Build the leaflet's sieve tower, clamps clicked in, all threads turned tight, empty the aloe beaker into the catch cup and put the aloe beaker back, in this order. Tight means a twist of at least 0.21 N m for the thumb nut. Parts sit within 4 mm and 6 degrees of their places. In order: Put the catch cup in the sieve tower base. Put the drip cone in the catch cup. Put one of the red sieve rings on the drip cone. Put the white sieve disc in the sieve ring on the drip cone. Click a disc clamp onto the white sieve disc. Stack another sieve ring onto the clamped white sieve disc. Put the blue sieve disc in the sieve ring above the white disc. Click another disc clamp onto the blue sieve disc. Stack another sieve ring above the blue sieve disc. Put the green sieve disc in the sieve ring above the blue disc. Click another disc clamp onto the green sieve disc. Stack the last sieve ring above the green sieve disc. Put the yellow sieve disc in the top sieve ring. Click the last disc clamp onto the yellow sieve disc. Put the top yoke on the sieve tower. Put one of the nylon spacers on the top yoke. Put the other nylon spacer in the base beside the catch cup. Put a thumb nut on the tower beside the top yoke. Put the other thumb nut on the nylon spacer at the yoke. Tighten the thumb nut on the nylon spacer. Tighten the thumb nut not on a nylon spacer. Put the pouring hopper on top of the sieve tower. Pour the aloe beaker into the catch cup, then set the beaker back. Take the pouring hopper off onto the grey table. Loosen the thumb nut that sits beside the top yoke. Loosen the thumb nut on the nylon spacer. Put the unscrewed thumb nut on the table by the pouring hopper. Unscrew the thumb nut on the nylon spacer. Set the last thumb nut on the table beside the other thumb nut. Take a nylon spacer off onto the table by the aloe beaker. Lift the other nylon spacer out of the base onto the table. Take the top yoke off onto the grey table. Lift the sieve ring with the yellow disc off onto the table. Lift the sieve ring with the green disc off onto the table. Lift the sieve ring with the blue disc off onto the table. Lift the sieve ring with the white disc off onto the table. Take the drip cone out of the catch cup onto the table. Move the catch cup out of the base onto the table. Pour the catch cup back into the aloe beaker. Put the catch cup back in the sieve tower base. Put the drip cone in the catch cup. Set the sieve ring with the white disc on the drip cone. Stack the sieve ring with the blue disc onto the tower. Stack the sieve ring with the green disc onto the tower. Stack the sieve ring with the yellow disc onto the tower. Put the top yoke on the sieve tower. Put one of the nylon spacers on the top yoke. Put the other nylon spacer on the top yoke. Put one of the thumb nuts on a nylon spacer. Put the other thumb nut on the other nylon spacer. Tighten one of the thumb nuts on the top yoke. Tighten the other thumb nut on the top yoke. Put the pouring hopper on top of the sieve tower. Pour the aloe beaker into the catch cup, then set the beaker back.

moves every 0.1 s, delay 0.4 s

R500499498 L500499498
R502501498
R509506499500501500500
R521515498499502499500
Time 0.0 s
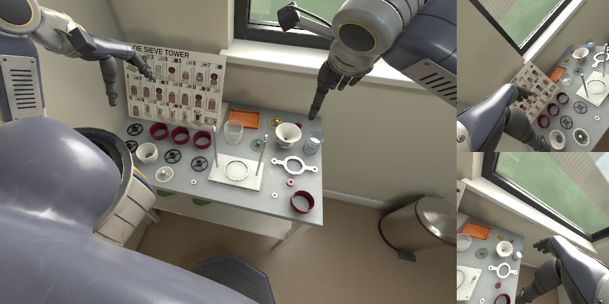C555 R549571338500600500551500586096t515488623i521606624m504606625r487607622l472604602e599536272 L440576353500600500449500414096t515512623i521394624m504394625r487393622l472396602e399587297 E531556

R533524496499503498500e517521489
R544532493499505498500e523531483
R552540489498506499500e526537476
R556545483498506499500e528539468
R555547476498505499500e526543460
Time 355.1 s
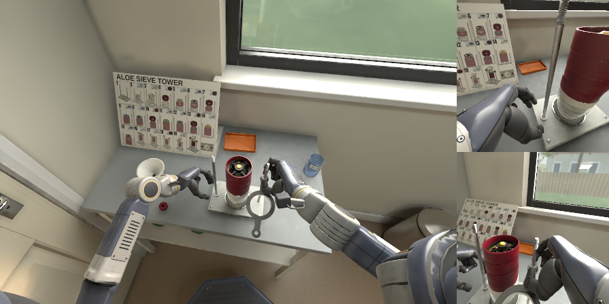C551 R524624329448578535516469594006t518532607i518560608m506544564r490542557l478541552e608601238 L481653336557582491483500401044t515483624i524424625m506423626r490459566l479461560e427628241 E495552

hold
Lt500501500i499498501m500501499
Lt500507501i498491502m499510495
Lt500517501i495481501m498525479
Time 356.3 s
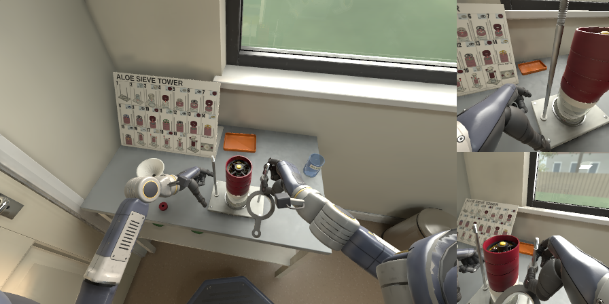C551 R524624329448578535516469594005t518532607i518560608m506544564r490542557l478541552e608602238 L481653336557582491483500401070t515511623i516395624m506456580r490459566l479461560e427628241 E495552

R500497499493500501500e511489520 L502503499t500484499i500516499
R500496499491500502500e517481530 L504505499t500489495i500512493
R500495500489500502500 L504506498t500491489i501513483
R499494500488500502500 L505507498t501489484i501511485
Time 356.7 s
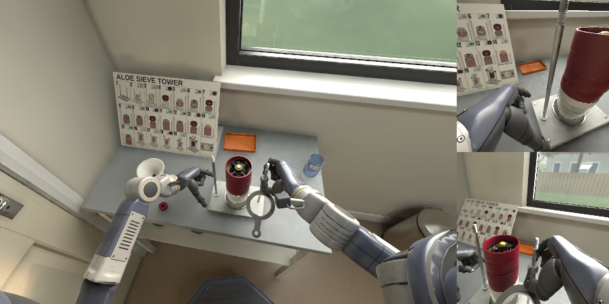C551 R524624329448578534516470594005t518532607i518560608m506544564r490542557l478541552e608602238 L481653336557582491483500401066t515508624i515398625m506456575r490459566l479461560e427628241 E495552

R499493499488500502500 L504506498t501489487i501510490
R499493499490500502500t501503498i500496499r499500500 L504505498t501487492i501508498
R499493499491500501500i500497499 L503505498t499498498i500501499
R500494499495500501500m500500501l501500501 L503504498t500496499i500504499m500500497r500500498l500499498
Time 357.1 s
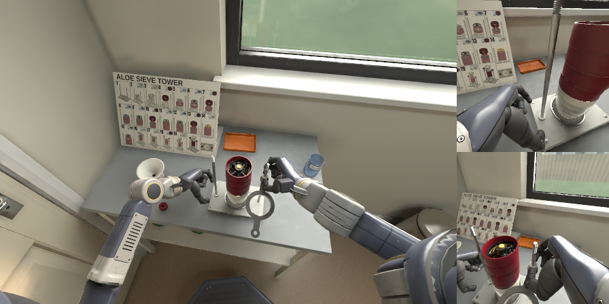C551 R524623329446581522517485597005t518532607i518560608m506544564r490542557l478541552e613595249 L482655335557582491483500401037t515491617i515421613m506456574r490459566l479461560e428628240 E495552

R500494499t500502498i501496498r500500501 L502502498i500503500m501500500r500501500l500499500
R499496498500500500500 Lt501497500
R499498498 Lt501498500m500500502l500500501
L499500499i500501500r500500501
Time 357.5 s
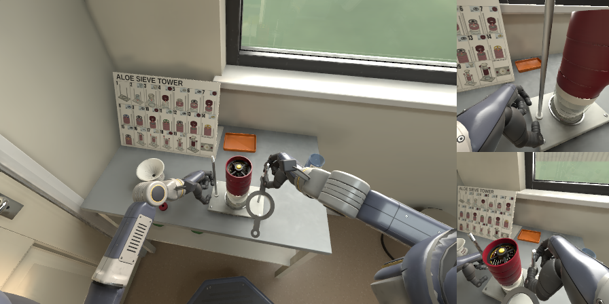C551 R524620328444582510517500599005t518532606i518560608m506544564r490542557l478541552e616589259 L484658335557582491483500401023t516480607i517427607m506456574r490459566l479461560e430629239 E495552

Lt500497499i500503499m500500498r500499499l501500498
Lt500501500i500501500m500500499r500499500l501500500
Lt500499500i500499500m500501500
Lm500500501r500500501
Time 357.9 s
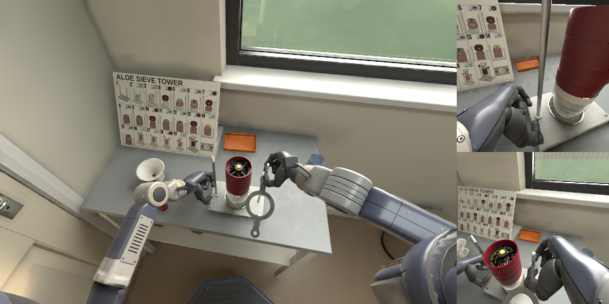C551 R524619328444582509517500599005t518533606i518560609m506544565r490542558l479541553e617588260 L485658335557582491483500401019t517477607i517431608m506456574r490460566l478461560e431629239 E495552

hold
hold
R499497499 L501501499
R499494499 L503504498
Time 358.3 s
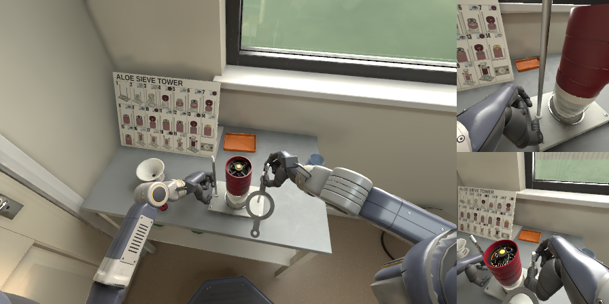C551 R524619328444582509517500599005t518533606i518560609m506544565r490542558l479541553e617588260 L485659335557582491483500401017t517476606i517432608m506457574r490459566l479461559e431629239 E495552

R500492499 L503505498
R500492499 L503504499e498499501
R499493499 L503504499e497499501
R499494499 L503505498
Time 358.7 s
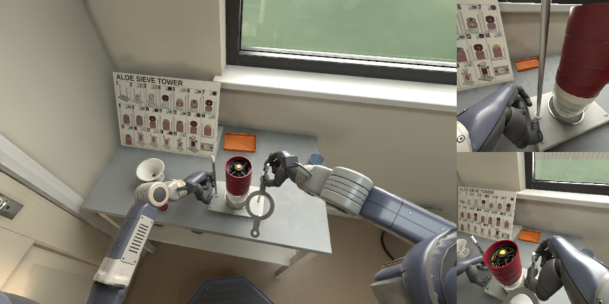C551 R524618328444582509517500599005t518533606i518560609m506544565r490542558l479541553e617588260 L485659335557582490483500401017t517475606i517431608m506456574r490460566l479461560e431629239 E495552

R500494499 L503505498
R500494498e502493504 L503505498
R499494499 L503504498
R499493499 L502504499
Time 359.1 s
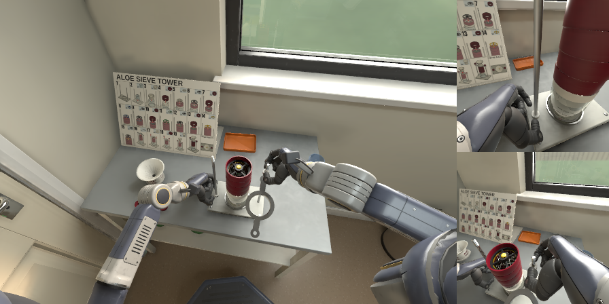C551 R524616328444582509517500599005t518533606i518560609m506544565r490542558l479541553e617586262 L487662335557582490483500401017t517475606i517431608m506456574r490460566l479461560e431629239 E495552

R500493499
R499494499 L500500499
R499494499
R499493499
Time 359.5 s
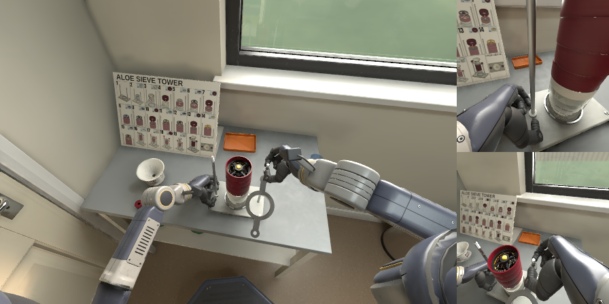C551 R523613328444582509517500599005t518533606i518560609m506544565r490542558l479541553e618584263 L488664334557582491483500401017t517475606i517431608m506456574r490460566l479461560e433629239 E495552

R500495499
hold
hold
hold
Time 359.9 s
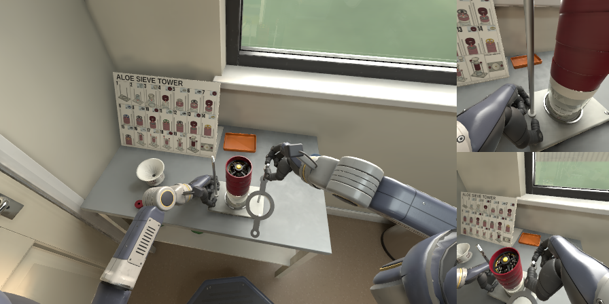C551 R524611328444582509517500599005t518533606i518560609m506544565r490542558l479541553e618583264 L488664334557582490483500401017t517475606i517431608m506456574r490460566l479461560e433629239 E495552

Rt499501499i501495497
hold
hold
R499496499 L499500499t501495500i501505500
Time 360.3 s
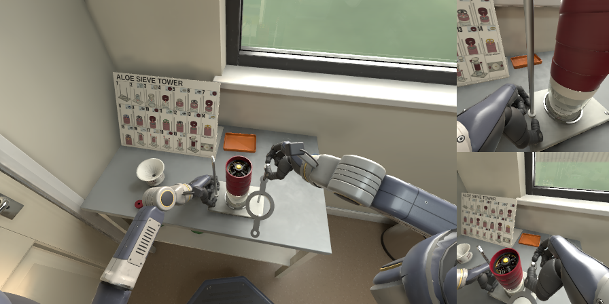C551 R524610328444582509517500599005t518533606i518560609m506544565r490542558l479541553e618582265 L488664334557582491483500401017t517475606i517431608m506456574r490460566l479461560e433629239 E495552

R499492499 L499501499
R499490499 Li500505500
R499490498 Li500505500
R500489499 Li500505500
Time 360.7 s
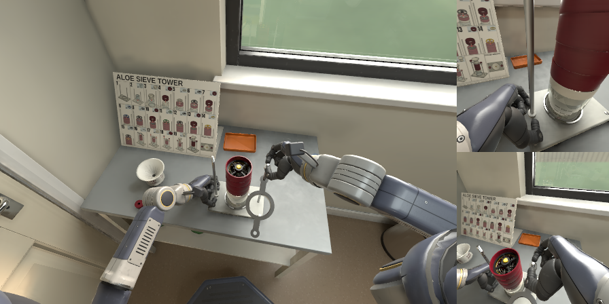C551 R524610328444582509517500599005t518532606i519560608m506544565r490542558l479541553e618582265 L488664334557582491483500401017t517475606i517431608m506456574r490460566l479461560e433629239 E495552

R501489499 Lt499498500
R505494499 Lt499497500i500505500
R513500500e506492482 L500500498t499496500i500499500
R525507501e508491464 Lt500500499i500501499
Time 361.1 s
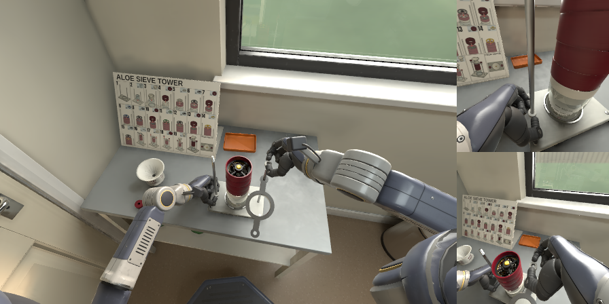C551 R524606328444582509517500599005t518532606i519560608m506544565r490542558l479541553e619580266 L488664334557582491483500401008t518470606i518437608m506456574r490460566l479461560e433629239 E495552

R534514501e507492452 Lt500498498i501504498m500500497r500500498l500500498
R536524501e503495450 Lr500500497
R534533500e499497457 Lm500500497l500500497
R530539499e497499466 L500498499m500500497r500500497
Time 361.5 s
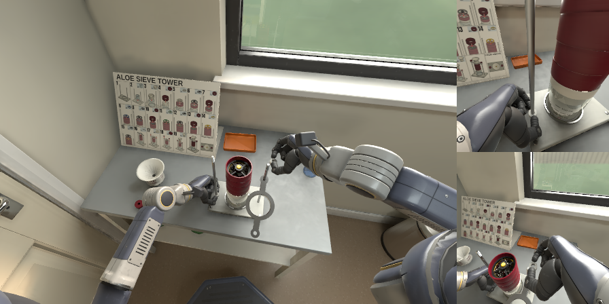C551 R528604329444582509517500599005t518532606i519560608m506544565r490542558l479541553e621577263 L488664334557582491483500401006t518468607i518439608m506456574r490460566l479461560e433629239 E495552

R528542499r500500499e498497476 L500495499m500500497r500500497l500500498
R526543498e501488489 L500492499t500499500m500500497l500500498
R526543497e503485498 L499491499t500501500i500503499m500500497r500499498l500499498
R526543496 L499491499t500501500m500500499
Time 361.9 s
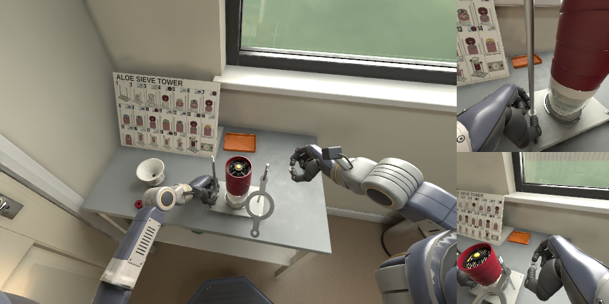C551 R543616330444582509517500599005t518532606i519560608m506544565r490542558l479541553e622575243 L488664334557582491483500401005t518468606i518439608m507456571r490460563l479460557e433629239 E495552

R524543496 L500491499t500500499
R523541496 L500489498
R521539495 L499489498t500499500
R520537495 L499493499
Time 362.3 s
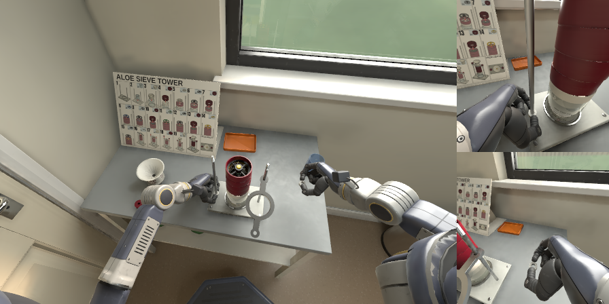C551 R555635329444582509517500599005t518532606i519560608m506544565r490542558l479541553e622571237 L488661334557582491483500401006t518468606i518439608m507456567r490459560l479460555e432629239 E495552

R518533496 Lm500500501
R513525497 L500499498500500500500
R508516498
R503508498
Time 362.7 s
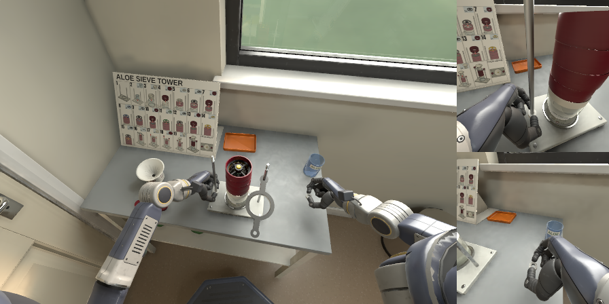C551 R565654327444582509517500599005t518532606i519560608m506544565r490542558l479541553e623568242 L488657334557582490483500401006t518468606i518439608m507456567r490459560l479459554e431629240 E495552

L499499499
hold
hold
Lt500498499i501503498
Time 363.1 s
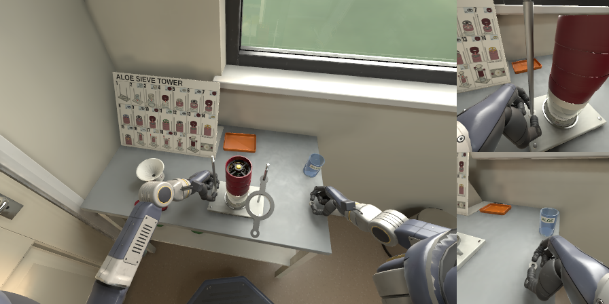C551 R571664327444582509517500599005t518532606i519560608m506544565r490542558l479541553e624567250 L488657334557582490483500401005t518468606i518439608m507456568r490459560l479459554e431629240 E495552

hold
Li501503499
hold
hold
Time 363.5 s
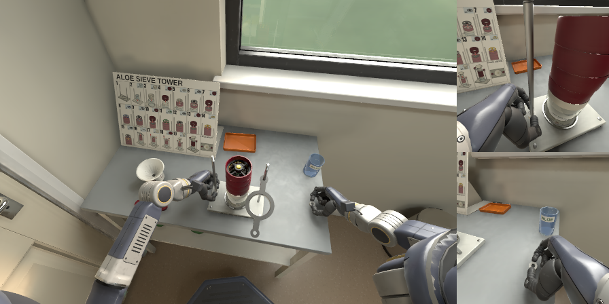C551 R570664327444582509517500599005t518532606i519560608m506544565r490542558l479541553e624568250 L488657334557582490483500401005t518468606i518440608m507456568r490459560l479459554e430629240 E495552

R500499499
R500503499 L499493499
R499510499 L499482499
R499512499 L499473499
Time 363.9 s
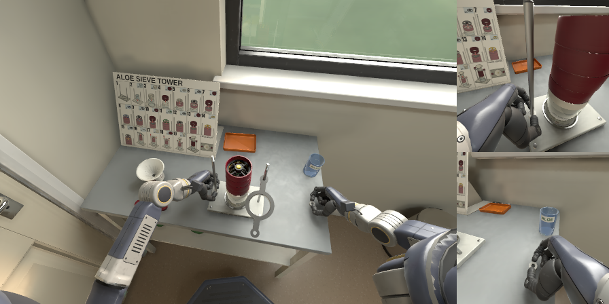C551 R570664327444582509517500599005t518532606i519560608m506544565r490542558l479541553e624568250 L488657334557582490483500401005t518468606i519440608m507456568r490459560l479459554e430629240 E495552

L500469499
L500468499
L499467499e482493517
L499467499e482492519
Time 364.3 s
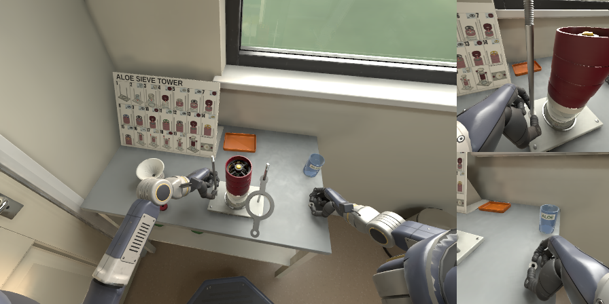C551 R570667327444582509517500599005t518532606i519560608m506544565r490542558l479541553e624569251 L488652334557582490483500401005t518468606i519440608m507456568r490459560l479459554e429628241 E495552

L500467499e484491520
L500467499e485490521
L499467499
L499470499
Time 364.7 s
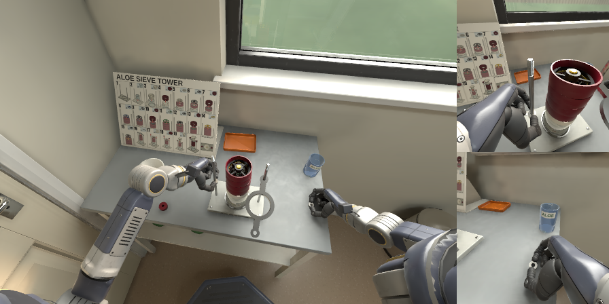C551 R571667327444582509517500599005t518532606i519560608m506544565r490542558l479541553e623570251 L488638334556582491483500401005t518468606i519440608m507456568r490459560l479459554e423626247 E495552

L500474499
L500480499
L499487499
L499491499
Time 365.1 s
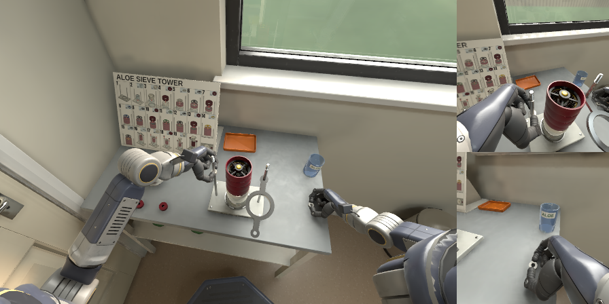C551 R571668327444582509517500599005t518532606i519560608m506544565r490542558l479541553e624570251 L488624334556582490483500401005t518467606i519440608m507456568r490459560l479459554e416622256 E495552

L499493499
L500494499
L500494499
L499494499
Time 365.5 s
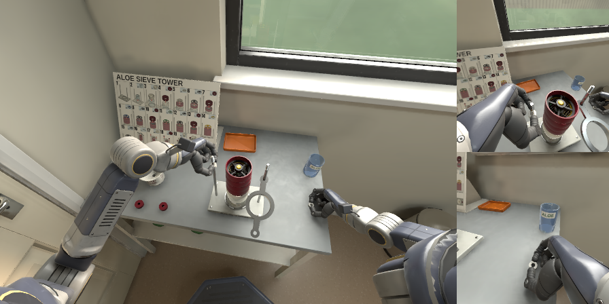C551 R571668327444582509517500599005t518532606i519560608m506544565r490542558l479541553e624570251 L488616334556582490483500401005t518467606i519440608m507456568r490459560l479459554e413619263 E495552

L499494499
L499494499
L499493499
L500493499
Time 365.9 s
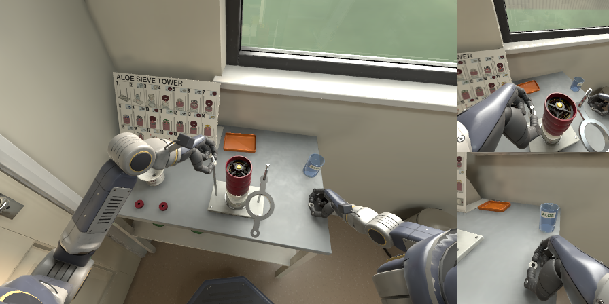C551 R571668327444582509517500599005t518532606i519560608m506544565r490542558l479541553e624570251 L489614334557582490483500401005t518467606i519440608m507456568r490459560l479459554e412618265 E495552

L500493499
L499494499
hold
hold
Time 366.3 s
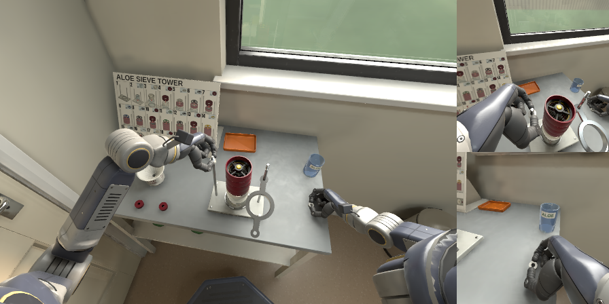C551 R571668327444582509517500599005t518532606i519560608m506544565r490542558l479541553e623570251 L488611334556582490483500401005t518467606i519440608m507456568r490459560l479459554e412617267 E495552

hold
hold
hold
Rt500501499i500498499 L500496499
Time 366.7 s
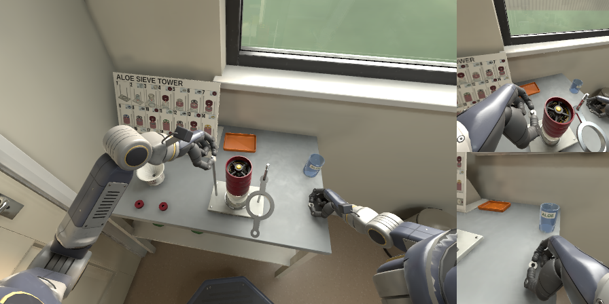C551 R571667327444582509517500599005t518532606i519560608m506544565r490542558l479541553e624570251 L488609334557582490483500401005t518467606i519440608m507456568r490459560l479459554e411616268 E495552

R499500499t500500501i500499500 L500492499
Rt500498500i500502500 L499490499
R500499499t500497500i500503500 L499490499e494492509
Rt500495501i500505500 L500489499
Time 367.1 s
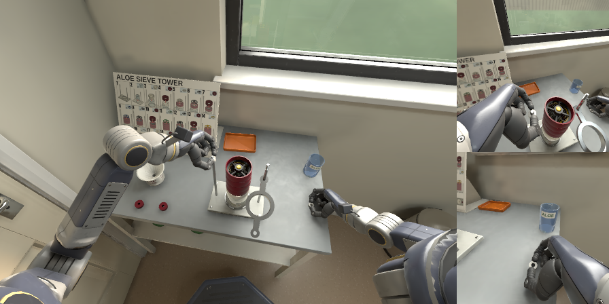C551 R571667327444582509517500599005t518532606i519560608m506544565r490542558l479541553e624570251 L488609334557582490483500401005t518467606i519440608m507456568r490459560l479459554e411616268 E495552

Rt499492501i499509500m500500502r500500502l500499502 L500488499
R499498499t499494501m500499505r500500503 L499492498
Rt499497499i499505500m500499507r500499504l501497503 L499497498
R499496499t499499499m500500506r500500504l501498503
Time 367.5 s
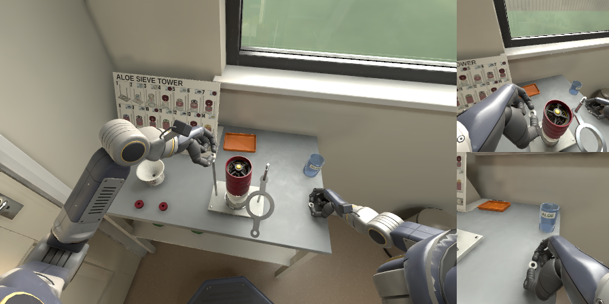C551 R571667327444582509517500599007t519530606i519561608m506544565r490542558l479541553e623570251 L488606334557582490483500401005t518467606i519440608m507456568r490459560l479459554e409613271 E495552

R499492499m500500504r500500502l501499503
R500483499r500500502l500500502
R500475499501499499500m500500502r500500502l500500502
R498475499502496497500m500500501
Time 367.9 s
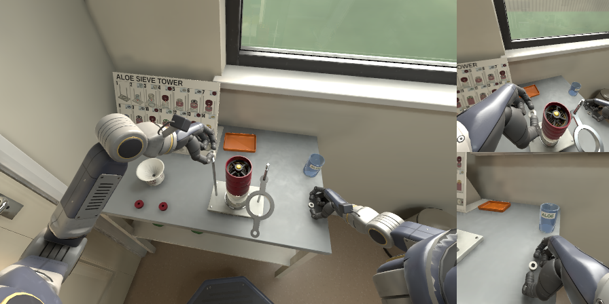C551 R571667327444582509517500599018t518523607i517570608m506543571r490541561l479539555e624570251 L489602334556582490483500401005t518467606i519440608m507456568r490459560l479459554e409611274 E495552

R496478498503492495500r500500502
R494478497505489494500r500499501l500501501
R492477495506487492500
R489478493506486491500r500499501
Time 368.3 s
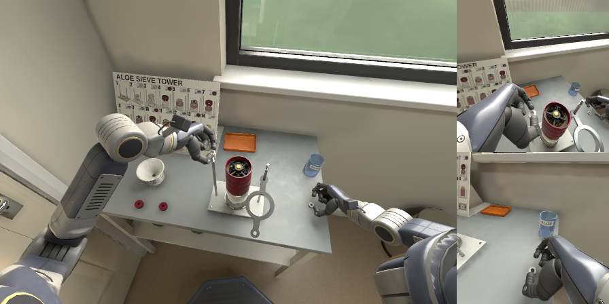C551 R571659327445583509516499599019t517523606i517570608m506544574r490541564l479539558e624565249 L489602334557582490483500401005t518467606i519440608m507456568r490459560l479459554e409611274 E495552

R486478491506485491500
R484480490507485491500
R484482490507486491500
R483483489507486491500
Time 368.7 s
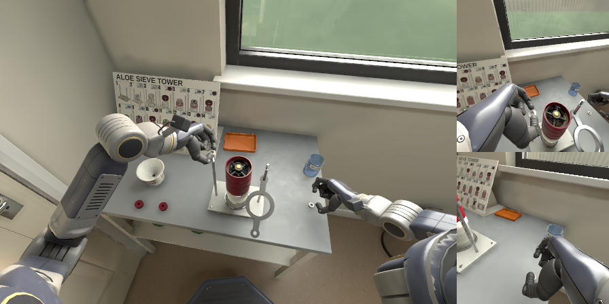C551 R568650325452588507498491600019t517523606i517570608m506544574r490541565l479539559e625555250 L489603334557582490483500401005t518467606i519440608m507456568r490459560l479459554e409611273 E495552

R482483488506485490500
R481483489506485490500
R481483490506486491500
R481484491506486491500
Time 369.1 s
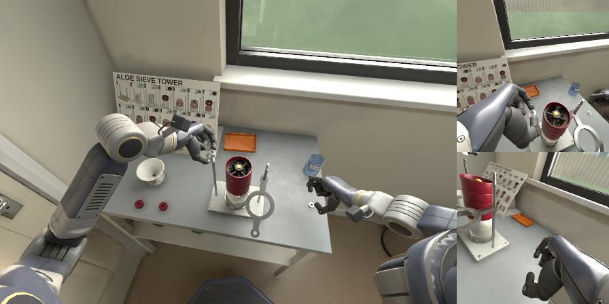C551 R562642321464593507475483595019t517523606i517570608m506544574r490540566l479539559e625548249 L489602334557582490483500401005t518467606i519440608m507456568r490459560l479459554e409611274 E495552

R480483491507485491500
R480483492507485491500
R480484494506486491500
R479484496506486491500
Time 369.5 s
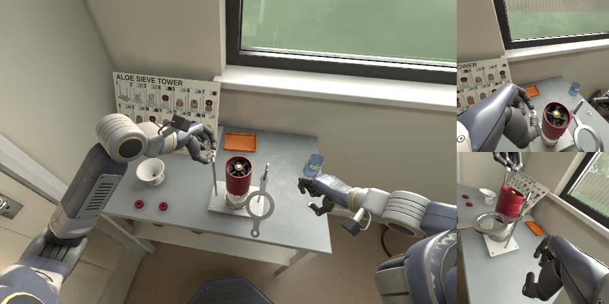C551 R555635317476597509452480585019t517523606i517570608m506544574r490540566l479539559e624543248 L489602334557582490483500401005t518467606i519440608m507456568r490459560l479459554e409611274 E495552

R478485496506485491500
R477488495506485491500
R476490494507486491500
R475493493507486491500
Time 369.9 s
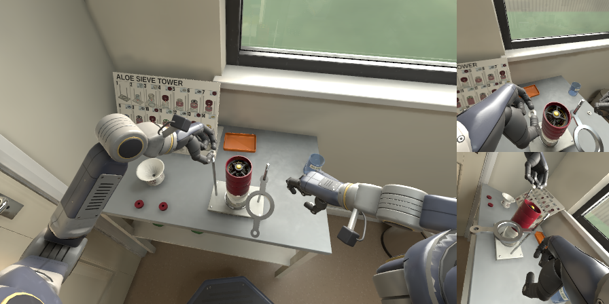C551 R547628314487598514432481570019t517523606i517570608m506544574r490540566l479539559e623539251 L489602334557582490483500401005t518467606i519440608m507456568r490459560l479459554e409611274 E495552

R475496492506486491500
R475498491506486491500
R475500491506486491500
R476501491506486491500
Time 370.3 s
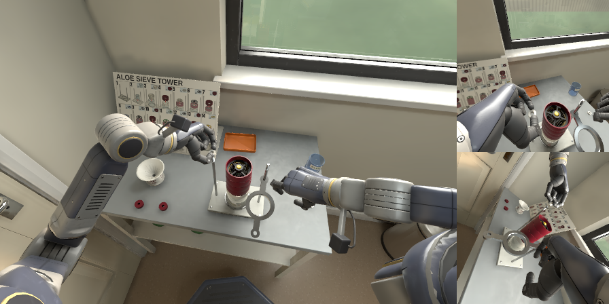C551 R537623313497597522416486552019t517523606i517570608m506544574r490540566l479539559e622536259 L489603334557582490483500401005t518467606i519440608m507456568r490459560l479459554e409611273 E495552

R478501491506487492500
R483501492505490494500
R489501494503493496500
R494500497
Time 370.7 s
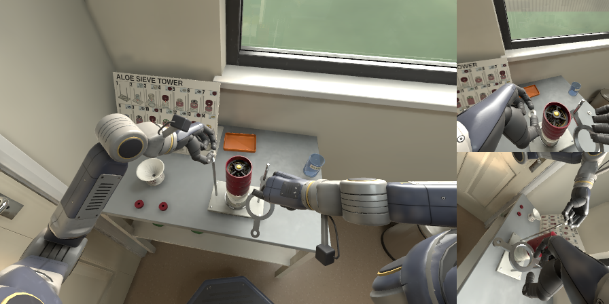C551 R527622310505595531405494531019t517523606i517570608m506544574r490540566l479539559e620540273 L489602334557582490483500401005t518467606i519440608m507456568r490459560l479459554e409611273 E495552

hold
hold
hold
hold
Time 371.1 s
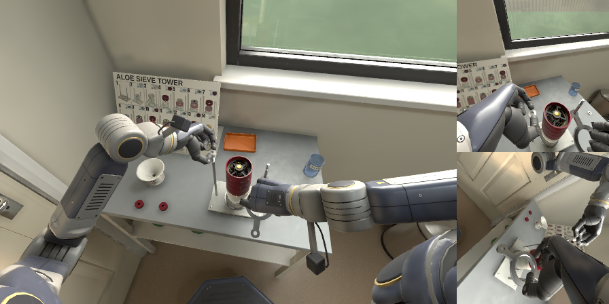C551 R521623307507592538402501518019t517523606i517570608m506544574r490540566l479539559e615544286 L489602334557582490483500401005t518467606i519440608m507456568r490459560l479459554e409611273 E495552

Le496496501
Le489490502
L499499500e484486503
Le487489503
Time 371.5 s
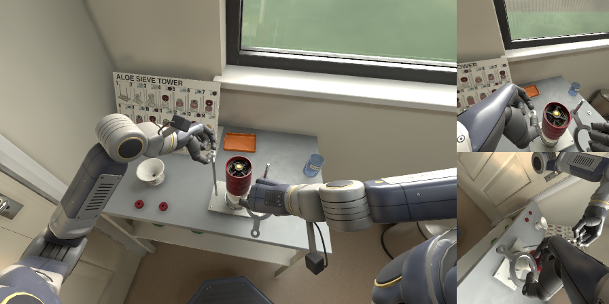C551 R521623308507592538402501518019t517523606i517570608m506544574r490540566l479539559e614544287 L489602334557582490483500401005t518467606i519440608m507456568r490459560l479459554e409611273 E495552

L499500499
hold
hold
hold
